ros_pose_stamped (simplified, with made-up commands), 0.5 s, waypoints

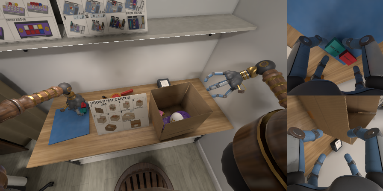R 552 -584 318, 23 67 -71, 84 24 50, 99, tips 0 -60 179, 59 0 179, 0 59 179, -60 0 179. L 724 431 49, 0 0 -100, -11 99 0, 65, tips 0 42 179, 43 0 179, 0 -43 179, -111 0 176. Base. Camera 111 -15 906, 61 -11 -78, -18 -98 0
right_pose: {position: {x: 0.5524, y: -0.5835, z: 0.3177}, orientation: {x: -0.492, y: -0.782, z: -0.372, w: 0.088}}
right_gripper: {position: 0.0993}
right_thumb: {thumb_x: 0.0000, thumb_y: -0.0596, thumb_z: 0.1789}
right_index: {index_x: 0.0592, index_y: -0.0002, index_z: 0.1785}
right_middle: {middle_x: 0.0001, middle_y: 0.0594, middle_z: 0.1785}
right_ring: {ring_x: -0.0599, ring_y: -0.0002, ring_z: 0.1787}
left_pose: {position: {x: 0.7242, y: 0.4307, z: 0.0488}, orientation: {x: 0.056, y: -0.998, z: 0.000, w: 0.001}}
left_gripper: {position: 0.0653}
left_thumb: {thumb_x: 0.0000, thumb_y: 0.0422, thumb_z: 0.1790}
left_index: {index_x: 0.0425, index_y: -0.0004, index_z: 0.1788}
left_middle: {middle_x: -0.0004, middle_y: -0.0427, middle_z: 0.1791}
left_ring: {ring_x: -0.1113, ring_y: 0.0003, ring_z: 0.1760}
base: {forward: 0.0000, left: 0.0000, turn_left: 0.000}

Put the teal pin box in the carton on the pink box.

right_pose: {position: {x: 0.5524, y: -0.5836, z: 0.3177}, orientation: {x: -0.492, y: -0.782, z: -0.372, w: 0.088}}
right_gripper: {position: 0.0998}
right_thumb: {thumb_x: 0.0000, thumb_y: -0.0595, thumb_z: 0.1790}
right_index: {index_x: 0.0596, index_y: -0.0002, index_z: 0.1786}
right_middle: {middle_x: 0.0001, middle_y: 0.0597, middle_z: 0.1786}
right_ring: {ring_x: -0.0600, ring_y: -0.0002, ring_z: 0.1786}
left_pose: {position: {x: 0.7234, y: 0.4305, z: 0.0307}, orientation: {x: 0.056, y: -0.998, z: -0.003, w: 0.000}}
left_gripper: {position: 0.0649}
left_thumb: {thumb_x: 0.0000, thumb_y: 0.0419, thumb_z: 0.1790}
left_index: {index_x: 0.0424, index_y: -0.0004, index_z: 0.1788}
left_middle: {middle_x: -0.0004, middle_y: -0.0426, middle_z: 0.1791}
left_ring: {ring_x: -0.1161, ring_y: 0.0003, ring_z: 0.1750}
base: {forward: 0.0000, left: 0.0001, turn_left: 0.000}
